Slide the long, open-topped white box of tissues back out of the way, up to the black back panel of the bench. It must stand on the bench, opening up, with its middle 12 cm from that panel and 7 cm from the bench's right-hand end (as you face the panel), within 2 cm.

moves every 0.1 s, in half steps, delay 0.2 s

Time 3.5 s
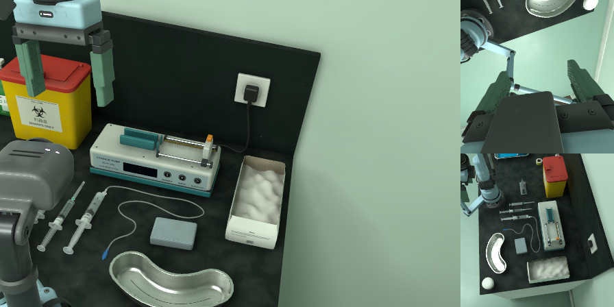C538 R458589386509598484596487476094

hold
R513508509501502498500
R533522519504502493500
R556540533509504489500
R574554544510508486500
R583564552514512485500
R585566553516514485500
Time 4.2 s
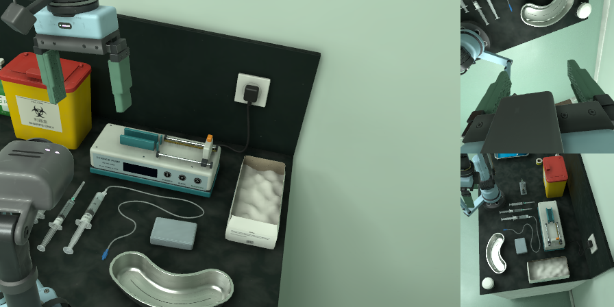C538 R467596392515598489594482472094

R583568552519516486500
R582572550519518486500
R580574549521520487500
R578576549523522487500
R573578549522524491500
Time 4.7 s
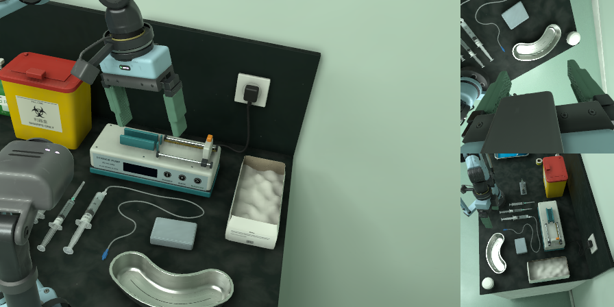C538 R488613405526597500587477456094

R570582545518522497500
R567586542515522502500
R565588541515522502500
R562590540516522504500
R557592537516522505500
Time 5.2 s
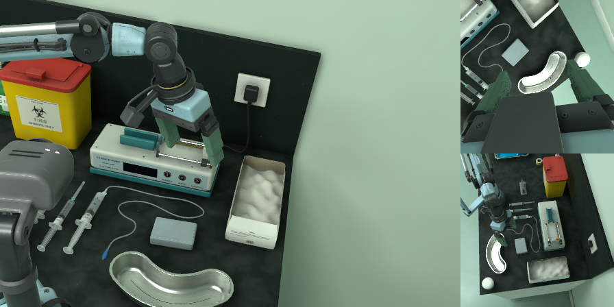C538 R503632415529595509577482438094

R555596536516524505500
R550598533518526505500
R547600532517526507500
R545602530517526509500
R537592524515524508500
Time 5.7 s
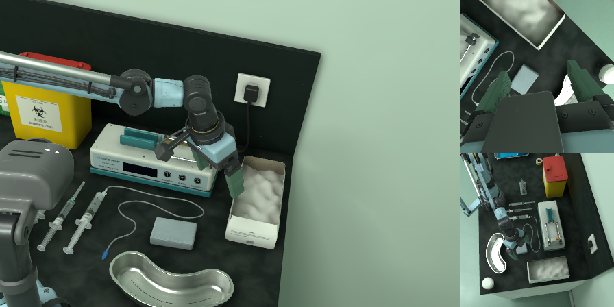C538 R518658425527595517561497421094

R529576518514520506500
R518550511510512505500
R507522504
hold
hold
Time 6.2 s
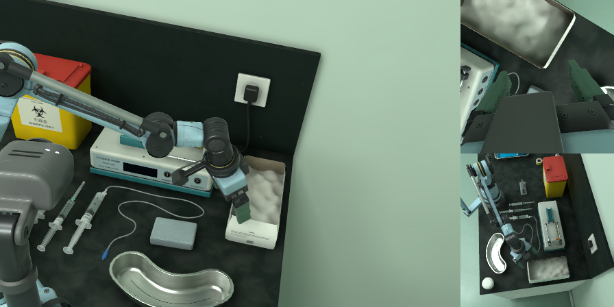C538 R524674429525594523549508413094

hold
R500502500
R505518503
R507536504
R506552505499502498500
R502560501
R502564501
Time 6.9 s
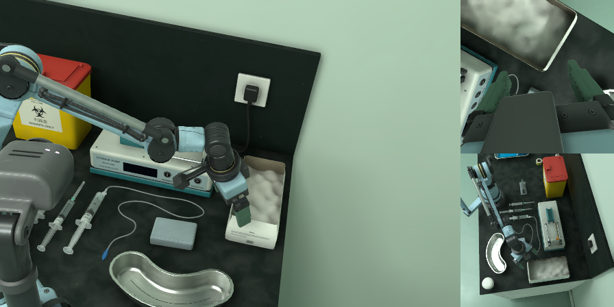C538 R525679430525594523549508413094

R502560501
R508546506
R514528512
R516512526
R517502541
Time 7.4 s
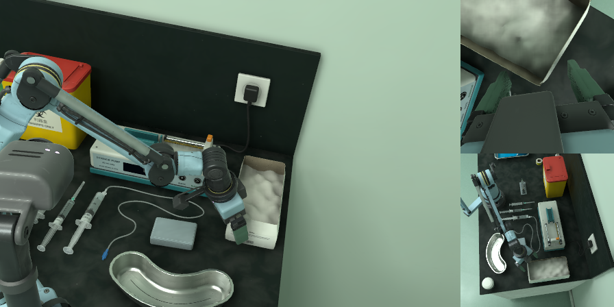C538 R526692431526594523549508413094

R518500559
R520500573
R521498582
R519498582
R515498571
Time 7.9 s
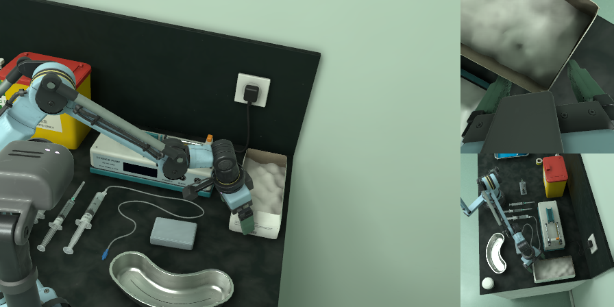C538 R530693441526594522549507413094

R512500559
R509500543502500499500
R507500531
R505498515
hold
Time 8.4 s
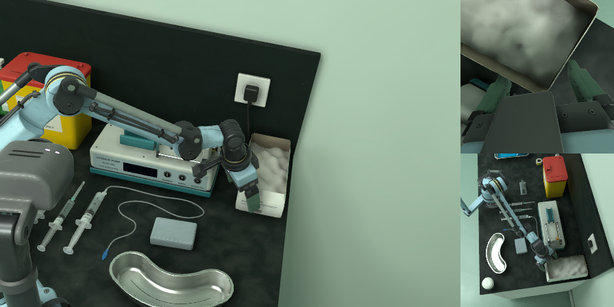C538 R534693458526594523548508413094

hold
hold
R495490489
R490472480
R489442470
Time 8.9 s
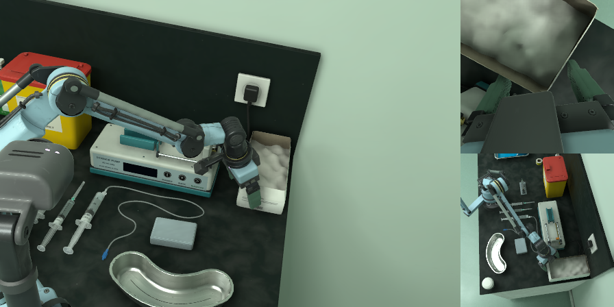C538 R534692459526594523549508413094

R489414464
R488400454
R486404448
R486424448
R488446454
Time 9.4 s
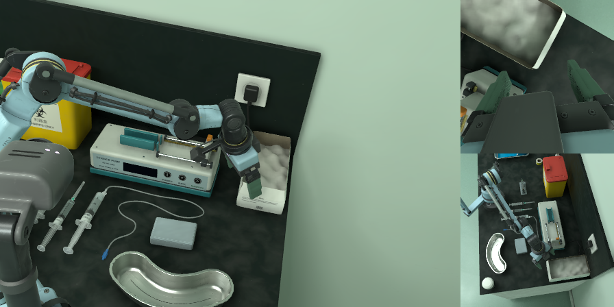C538 R531675451526594523549508413094

R493472471
R496490489
hold
R500500500
hold
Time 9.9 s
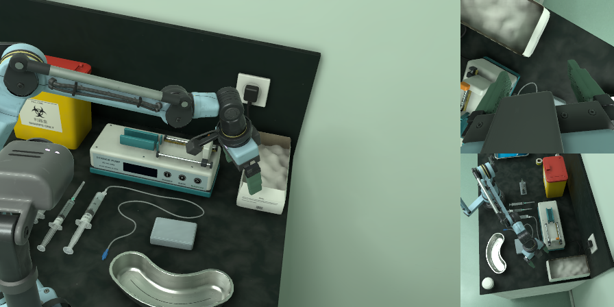C538 R529665443526594523549508413094

hold
hold
hold
hold
hold
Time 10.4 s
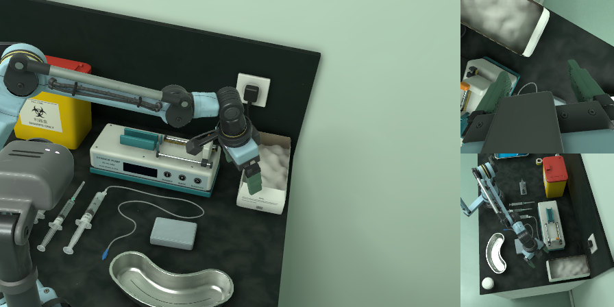C538 R529665443526594523549508413094

hold
hold
hold
hold
hold
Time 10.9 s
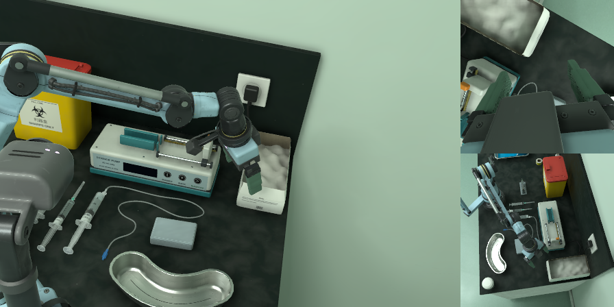C538 R529666443526594523549508413094

done
